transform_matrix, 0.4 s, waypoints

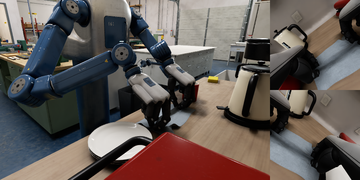R 677 -281 20, 1 0 -100, 100 4 1, 4, tips 22 55 174, 33 81 176, 9 80 176, -14 60 81, -31 59 73. L 666 -61 20, 2 0 -100, -100 -4 -2, 4, tips 22 -54 174, 33 -79 176, 8 -79 176, -14 -59 82, -31 -58 75. Camera 989 -747 344, -62 71 -32, 75 66 0
right matrix: -0.043 0.999 0.013 0.677 0.999 0.043 0.003 -0.281 0.002 0.013 -1.000 0.020; gripper: 0.004; thumb: 0.022 0.055 0.174; index: 0.033 0.081 0.176; middle: 0.009 0.080 0.176; ring: -0.014 0.060 0.081; little: -0.031 0.059 0.073
left matrix: 0.045 -0.999 0.020 0.666 -0.999 -0.045 -0.001 -0.061 0.002 -0.020 -1.000 0.020; gripper: 0.004; thumb: 0.022 -0.054 0.174; index: 0.033 -0.079 0.176; middle: 0.008 -0.079 0.176; ring: -0.014 -0.059 0.082; little: -0.031 -0.058 0.075

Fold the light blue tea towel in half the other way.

right matrix: -0.045 0.999 -0.001 0.675 0.999 0.045 -0.001 -0.281 -0.001 -0.001 -1.000 0.021; gripper: 0.024; thumb: 0.021 0.040 0.177; index: 0.034 0.092 0.178; middle: 0.009 0.091 0.178; ring: -0.014 0.056 0.088; little: -0.030 0.057 0.079
left matrix: 0.043 -0.999 0.010 0.665 -0.999 -0.043 0.006 -0.060 -0.006 -0.011 -1.000 0.012; gripper: 0.012; thumb: 0.021 -0.048 0.176; index: 0.034 -0.080 0.177; middle: 0.008 -0.081 0.177; ring: -0.014 -0.057 0.089; little: -0.030 -0.056 0.081
